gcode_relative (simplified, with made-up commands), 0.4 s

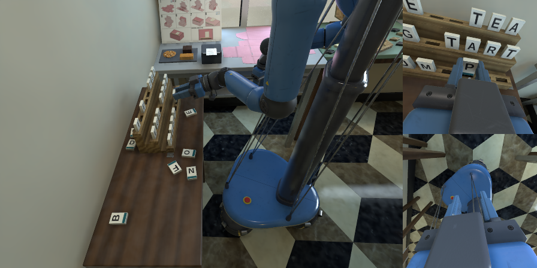R 186 -205 804, 7 1 -100, -48 -87 -4, 44. L 470 121 923, 87 38 -32, 41 -91 0, 31. Base. Camera 26 763 1489, 32 -60 -73, -91 -42 -5

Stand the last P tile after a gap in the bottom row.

T2 G91 G1 X-2.1 Y-1.0 Z-13.5 A1.2 B-3.0 C0.0 S15.7
